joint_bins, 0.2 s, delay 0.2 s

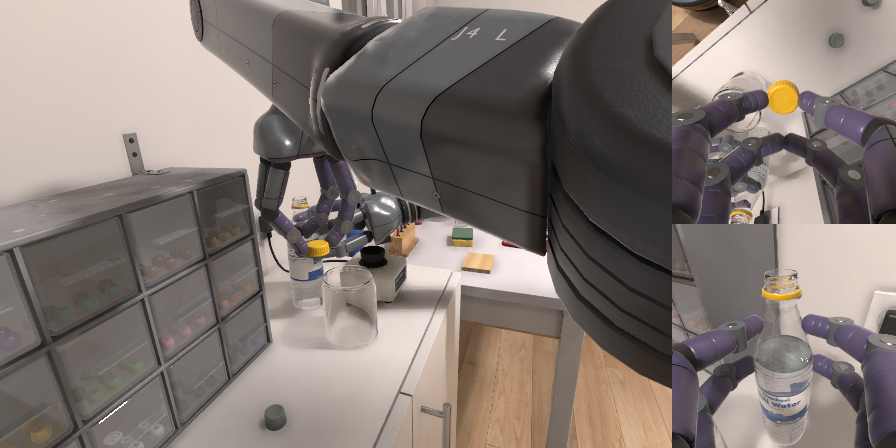R joints 5 5 -20 101 34 -25 63, 769 -16 155, 83 54 -14, 54 -84 0, 34, tips 22 -27 175, 22 26 174, -22 36 175, -22 -37 176. L joints 59 32 -47 81 -121 106 89, 671 130 213, 3 -3 -100, 57 82 0, 25, tips 22 21 176, 22 -23 176, -22 -7 171, -22 8 171. Torso joints 690. Camera 408 547 390, 44 -84 -32, -89 -44 -7

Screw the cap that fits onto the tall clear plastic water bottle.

127 126 128 129 126 127 128 32 128 128 128 128 128 128 128 128 128 128 128 128 154 110 108 102 137 125 193 18 128 128 128 128 128 128 128 128 128 128 128 128 127
